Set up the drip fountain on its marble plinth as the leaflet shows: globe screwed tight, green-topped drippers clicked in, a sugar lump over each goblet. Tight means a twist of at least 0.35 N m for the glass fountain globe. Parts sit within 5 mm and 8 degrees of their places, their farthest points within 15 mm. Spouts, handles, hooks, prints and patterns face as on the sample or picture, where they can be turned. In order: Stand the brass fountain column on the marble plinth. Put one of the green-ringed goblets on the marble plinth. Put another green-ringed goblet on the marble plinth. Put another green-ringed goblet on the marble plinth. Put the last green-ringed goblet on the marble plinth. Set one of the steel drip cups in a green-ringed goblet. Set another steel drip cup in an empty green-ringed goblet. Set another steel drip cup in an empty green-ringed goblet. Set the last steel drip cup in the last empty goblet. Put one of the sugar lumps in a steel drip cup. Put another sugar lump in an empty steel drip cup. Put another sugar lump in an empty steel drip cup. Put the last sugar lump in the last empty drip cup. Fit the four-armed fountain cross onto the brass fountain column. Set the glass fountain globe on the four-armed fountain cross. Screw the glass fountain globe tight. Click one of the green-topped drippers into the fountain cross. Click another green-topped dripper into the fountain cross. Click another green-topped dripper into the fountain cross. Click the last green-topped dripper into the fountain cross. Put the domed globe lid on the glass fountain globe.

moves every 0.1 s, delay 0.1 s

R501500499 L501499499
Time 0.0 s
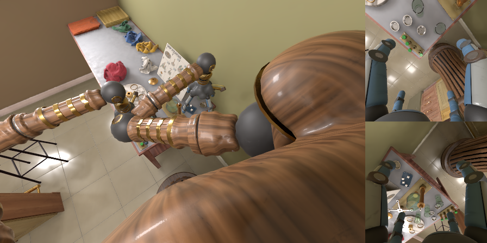C562 R526669373500600500417500445195t500390679i609500679m500609679r391500679e450615305 L439667332500600500583500555195t500610679i610500679m500390679r390500679e355592272

B501502498
B503508494
B505517489
B508526483
B510534477
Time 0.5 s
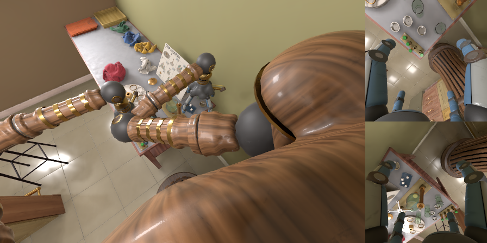C562 R525669373500600500417499445195t500390679i609500679m500609679r391500679e448615304 L438667332500600500584500555195t500610679i610500679m500390679r390500679e353592271

B513540473
B515546469
B517551465
B518555461
B520557460
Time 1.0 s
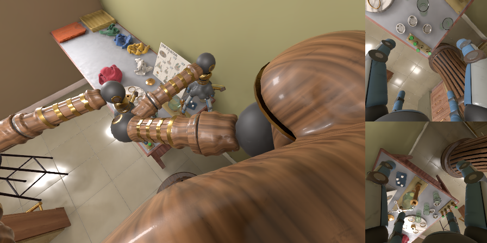C562 R526669373500600500417500445195t500390679i609500679m500609679r391500679e450615305 L438667333500600500583500555195t500610679i610500679m500390679r390500679e354592272

B520559459
B520560458
B520560458
R501499499 B520558460
B518555462
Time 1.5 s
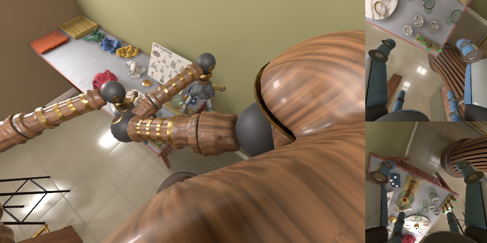C562 R526669373500600500417500445195t500390679i609500679m500609679r391500679e450615305 L439667333500600500583500555195t500610679i610500679m500390679r390500679e355592272

B517551465
B515546468
B513540473
B510533477
B508525482
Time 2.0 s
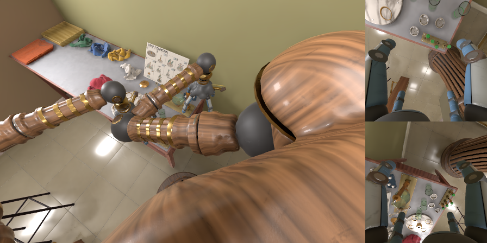C562 R527669373500600500417500445195t500390679i609500679m500609679r391500679e451615305 L439667333500600500583500555195t500610679i610500679m500390679r390500679e356592272

B505517488
B503509494
B503505496
B507508493
L501500500 B513516486
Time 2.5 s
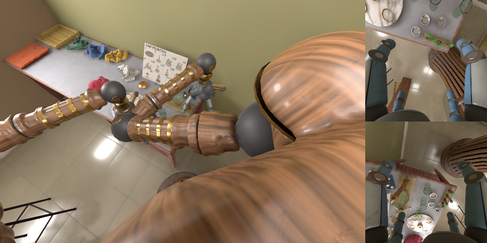C562 R526669373500600500417500445195t500390679i609500679m500609679r391500679e449615305 L439667333500600500584500555195t500610679i610500679m500390679r390500679e354592272

B521525479
B528533472
B534539467
B538544463
B541547460
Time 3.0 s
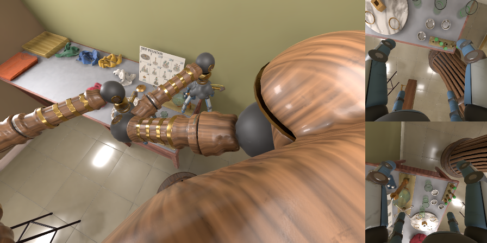C562 R525669374500600500417500445195t500390679i609500679m500609679r391500679e450615305 L438668333500600500583500555195t500610679i610500679m500390679r390500679e355592272

B542548457
B542548457
B542547458
B540545460
B536541464
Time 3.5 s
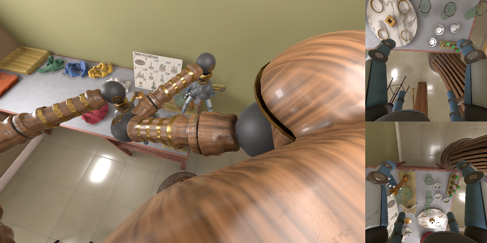C562 R526669373500600500417500445195t500390679i609500679m500609679r391500679e450615305 L439667333500600500583500555195t500610679i610500679m500390679r390500679e355592272

B531536469
B525530474
B518522480
B511514488
B505505495
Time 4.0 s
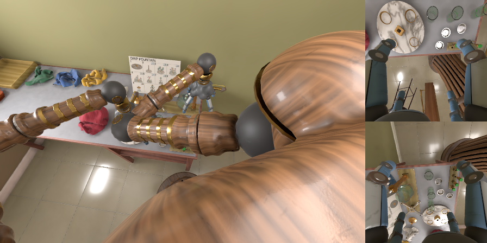C562 R527669373500600500417500445195t500390679i609500679m500609679r391500679e452615304 L440667332500600500583500555195t500610679i610500679m500390679r390500679e357592272

hold
hold
hold
hold
hold
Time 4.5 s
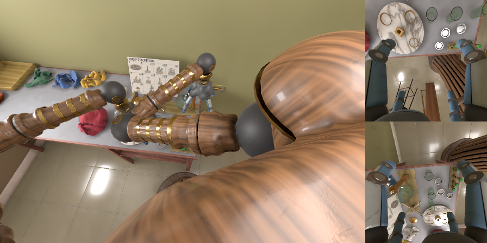C562 R526669373500600500417500445195t500390679i609500679m500609679r391500679e449615305 L438667332500600500584500555195t500610679i610500679m500390679r390500679e354592272

Le500496502
Le499487504
Le498482505
Le499481506
Rt500501500i499500500m500499500r501500500 Lt500499500i499500500m500501500r501500500e499480506
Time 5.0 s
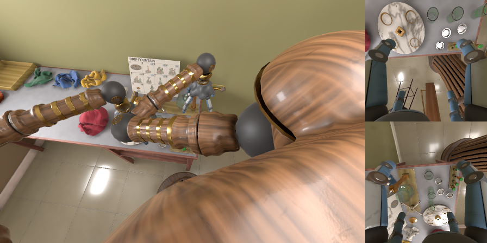C562 R526669373500600500417500445195t500390679i609500679m500609679r391500679e450615304 L439668332500600500583500555195t500610679i610500679m500390679r390500679e354585274

R501493500499502500500t500507500i494500500m500494500r506500500e495488507 L496497504t500493500i493500500m500507500r507500500
R500484501497504499500t500512500i488500500m500488500r512500500e490472515 L487495510t500488500i488500500m500512500r512500500
R500473501494506497500t500511500i489500500m500489500r511500500e490468518 L475490514t500489500i488500500m500512500r512500500
R501463499492508496500t500508500i489500500m500489500r511500500 L465486514t500491500i489500500m500511500r511500500
R504456496491510495500t500505500i489500500m500489500r511500500 L458482508t500494500i489500500m500511500r511500500
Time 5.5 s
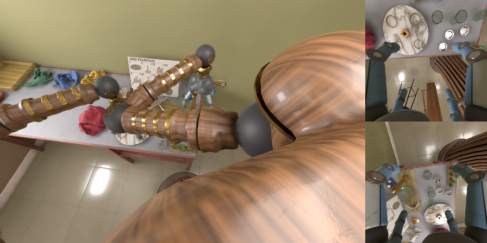C562 R526658373503600492412499453173t500403679i596500679m500596679r404500679e446603311 L428664338500600500584500555173t500597679i596500679m500404679r404500679e351578270

R508452494490511494500t500505500i489500500m500489500r511500500 L457479498t500495500i489500500m500511500r511500500
R510451492490511493500t500506500i489500500m500489500r511500500e496464521 L458479488t500495500i489500500m500511500r511500500
R511452489490510493500t500507500i489500500m500489500r511500500e492444519 L461479481t500493500i489500500m500511500r511500500
R512453487491510492500t500508500i489500500m500489500r511500500e493437515 L463479476t500492500i489500500m500511500r511500500
R513453486491509492500t500508500i489500500m500489500r511500500e497456511 L464479473t500491500i488500500m500512500r512500500
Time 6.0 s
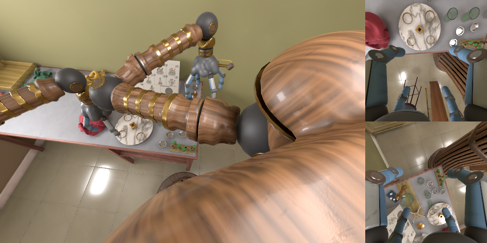C562 R531631368512596473404504472147t500413679i580500679m500580679r420500679e444578321 L405652332500600500584500555147t500587679i580500679m500421679r420500679e340569251

R514453485491509491500t500509500i489500500m500489500r511500500e502478510 L466480470t500491500i488500500m500512500r512500500
R514454485490509491500t500509500i489500500m500489500r511500500 L467480468t500491500i488500500m500512500r512500500
R514455484490509492500t500509500i488500500m500488500r512500500 L469481466t500491500i488500500m500512500r512500500
R514456483491509492500t500509500i488500500m500488500r512500500 L471481465t500491500i488500500m500512500r512500500
R514455481491509491500t500509500i488500500m500488500r512500500 L474481467t500491500i489500500m500511500r511500500
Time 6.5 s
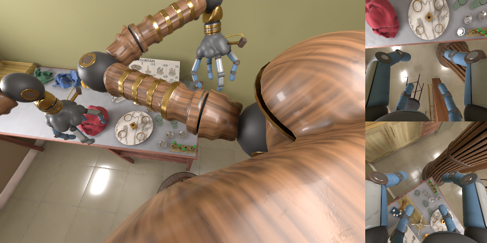C562 R538606359520588456402516487117t500427679i563500679m500563679r437500679e445568328 L387642314500600501584499555115t500573679i562500679m500438679r438500679e334561224

R513455480491509491500t500511500i487500500m500487500r513500500 L477484469t500489500i495500500m500505500r505500500
R513455481492508491500t500512500i494500500m500494500r506500500 L482488475t500488500i496500500m500504500r504500500
R512456480492508492500t500512500i494500500m500494500r506500500 L488491483t500488500
R511456480491509492500t500513500 L495494491t500496499i491500498m500509498r509500498
R510456480491509491500t500504499i492500498m500492498r508500498 Lt500488497i478500494m500522494r522500494
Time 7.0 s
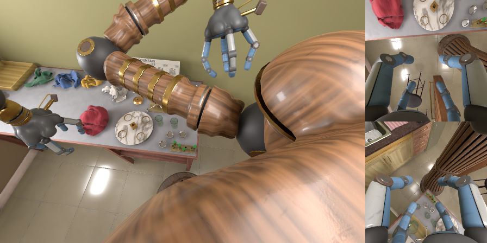C562 R544580348524577441405530500088t500444679i552500679m500551679r449500679e448561333 L377636303500600500583499555092t500557679i554500679m500446679r446500679e333557209

R508456479491509491500t500513496i478500493m500478493r522500493 L502499500t500496499i496500499m500504499r504500499
R506456477491510492500t500502499i498500499m500498499r502500499e504488506 Lt500499501i506500502m500494502r494500502
R504456475492510492500t500511498i490500497m500490497r510500497 Li513500503m500487503r487500503
R503456475492510492500t500498502i512500504m500512504r488500504 L502499499
R500456475492510492500
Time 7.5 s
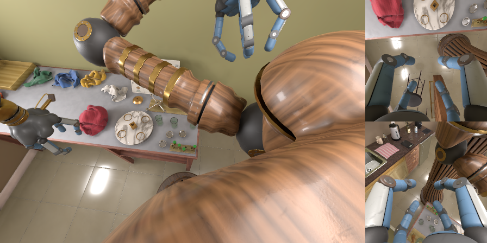C562 R546554334523564427412546512065t500455677i540500676m500540676r460500676e450552336 L377635302500600500583500555089t500555679i554500679m500446679r446500679e333556208

R497457475491511492500e503492504
R493458475491512492500e503491503
R489460475492513493500i501500500m500501500r499500500e502495503
R488469479493512494500e502499503
R491480485495509496500e505512510
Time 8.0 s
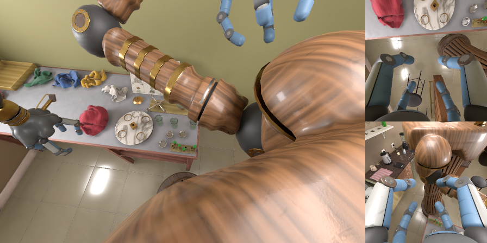C562 R540533321514552416423560524079t500451679i550500679m500549679r451500679e452548338 L377636303500600500583500555090t500555679i555500679m500445679r445500679e333556209

R493487490496506498500e515538527
R493490493497506498500e520547533 Le500502503
R493491494497506498500e519535526
R491489491497507498500e523536527
R482486486496510497500e533542533
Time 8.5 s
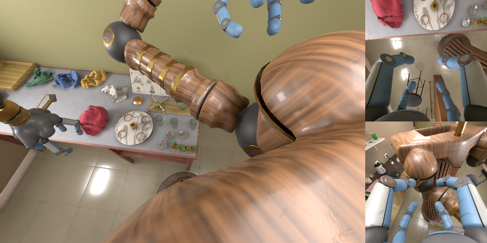C562 R534526316506548412429564530079t500451679i549500679m500549679r451500679e462566352 L377636302500600500583500555090t500555679i555500679m500445679r445500679e333557208

R474486486496513497500e536541532
R467489488496515497500e541540531
R462494492497517497500e542539528
R459502497498518497500e547538526
R459508502500517497500e550536524
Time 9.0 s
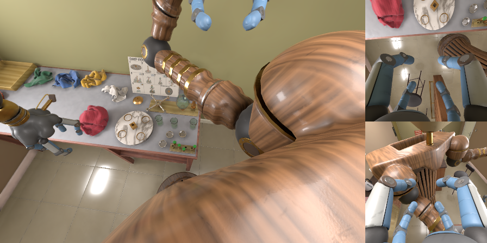C562 R513522311485545412445570545079t500451679i549500679m500549679r451500679e484585369 L377636302500600500583500555090t500555679i555500679m500445679r445500679e333557208

R460514507501517497500e552534521
R463520511502516497500e552531517
R467524514504515496500e553528515
R471527517505514496500e555523513
R476530520506513496500e556519511
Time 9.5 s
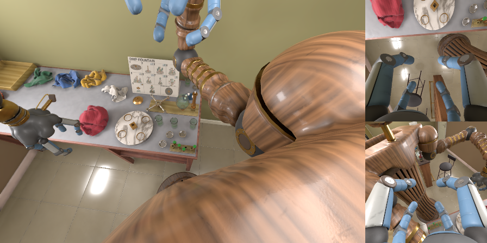C562 R491533318467552421465571561079t500451679i549500679m500549679r451500679e512600378 L377636302500600500583500555090t500555679i555500679m500445679r445500679e333557208

R480532522507513495500e554514509
R484533523508512494500e555509508
R488534525509511493500e556504507
R492535527509510492500e556500505
R495536529510510492500e554497503
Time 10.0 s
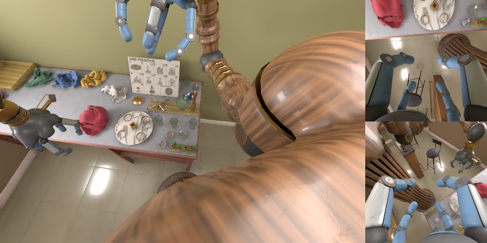C562 R481553332461567437487564576079t500451679i549500679m500549679r451500679e541604382 L377636302500600500583500555090t500555679i555500679m500445679r445500679e333557208

R499536531511510492500e554491502
R502535532512509491500e555485502
R506534533512509490500e556476501
R509533534512508489500e556471499
R513531534512508489500e554465497
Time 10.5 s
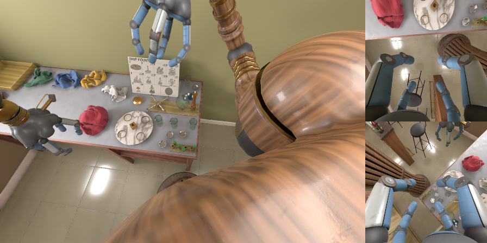C562 R482573351468585458511548587079t500451679i549500679m500549679r451500679e571594382 L377636302500600500583500555090t500555679i555500679m500445679r445500679e332557208

R516529535513508489500e552458495
R519527535513507489500e551451492
R521524535513507489500e547444489
R523522536513507488500e541438487
R524519535513506488500e532436486
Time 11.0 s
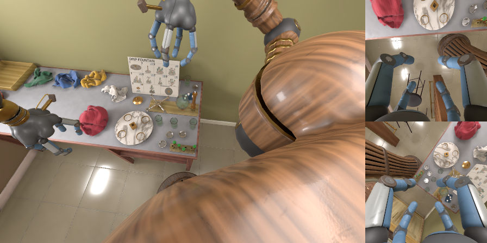C562 R493589371484597481530523593079t500451679i549500679m500549679r451500679e597567377 L377636302500600500583500555090t500555679i555500679m500445679r445500679e332557208

R524515532513506489500e524439485
R522510528511505491500e516444485
R517506521509503493500e508454488
R512504514506502495500e504466491
R506501506e500482496
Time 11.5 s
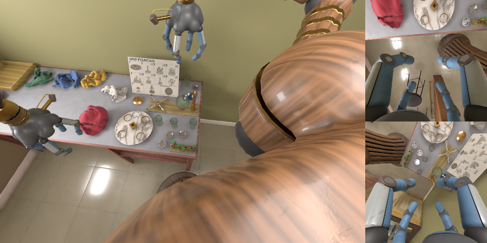C562 R504596386500600498539502592079t500451679i549500679m500549679r451500679e606540369 L377636302500600500583500555090t500555679i555500679m500445679r445500679e332557208

hold
R500499498501500500500
hold
hold
hold
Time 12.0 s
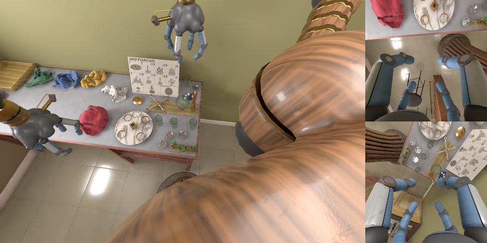C562 R504596387500600500539500592079t500451679i549500679m500549679r451500679e606538369 L377636302500600500583500555090t500555679i555500679m500445679r445500679e332557208

R501499497 L501499497
hold
R501498498 L501499498
hold
hold
hold
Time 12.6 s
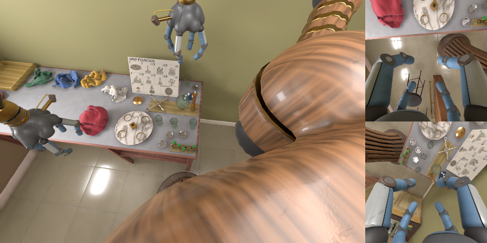C562 R504595386500600500539500592079t500451679i549500679m500549679r451500679e606538369 L377636302500600500583500555090t500555679i555500679m500445679r445500679e332557208

R501501498 L501501499
R501505498e498506502 L501504499e500507502
R501509498e498512502 L500509498e500512502
R500513499e497516502 L500514498e500516502
R500518499e497519502 L500518499e500519503
R500522499e498522502 L501521499e500522503
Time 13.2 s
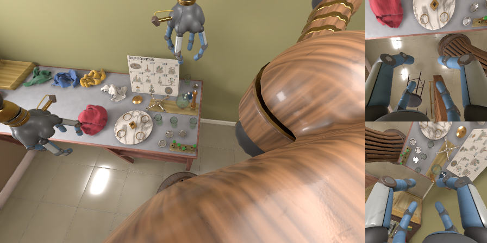C562 R504596386500600500539500592079t500451679i549500679m500549679r451500679e606540369 L377636302500600500583500555090t500555679i555500679m500445679r445500679e332558208

R501525499e498524502 L501525499e500524503
R501524498e498524502 L501525499e500524502
R501521498e498522502 L500521499e500523502
R500517498e498519502 L500517498e500520502
R500517498e498519502 L500518498e500519502
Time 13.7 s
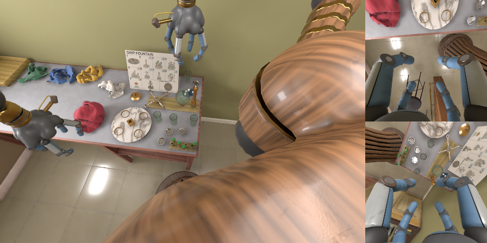C562 R504597386500600500539500592079t500451679i549500679m500549679r451500679e607540369 L377637302500600500583500555090t500555679i555500679m500445679r445500679e332559208

R501518498e498520502 L501518499e500519503
R501518499e498519502 L501517499e500519503
R500516499e497517501 L501515499e500518502
R500517499e497519501 L500518499e500520502
R501519499e498522502 L500521499e500522502
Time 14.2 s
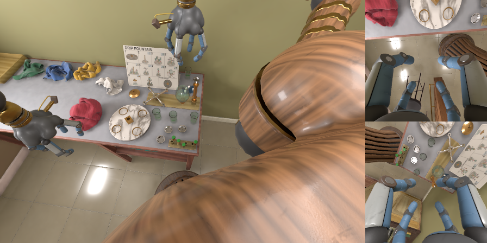C562 R504597386500600500539500592079t500451679i549500679m500549679r451500679e606540369 L377637302500600500583500555090t500555679i555500679m500445679r445500679e332559208

R501519499e498521502 L500520499e500520502
R500518498e498519502 L501518499e500519502
R500517498e498519502 L501517498e500519502
R501517499e498519501 L501516499e500519502
R501520499e498521501 L500519499e500521502
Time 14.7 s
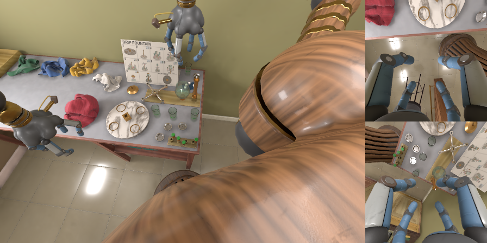C562 R504597386500600500539500592079t500451679i549500679m500549679r451500679e606541369 L377638302500600500583500555090t500555679i555500679m500445679r445500679e332559208

R500521499e498523502 L500522499e500523502
R500520499e497522502 L500521499e500522502
R500520498e498522502 L500520499e500522502
R501519498e498521501 L501519499e500521502
R501520499e498521501 L501520498e500522502
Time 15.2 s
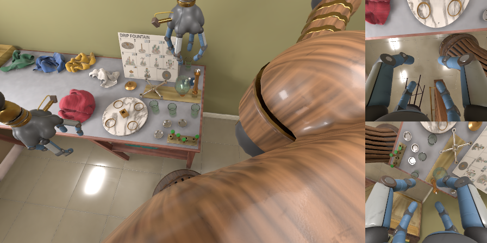C562 R504597386500600500539500592079t500451679i549500679m500549679r451500679e606540369 L377637302500600500583500555090t500555679i555500679m500445679r445500679e332559208

R500519499e498522502 L501519498e500522502
R500516499e497520502 L500516499e500520502
R500512499e498515501 L500512499e500515502
R501507498e498510501 L500507499e500510502
R501502498
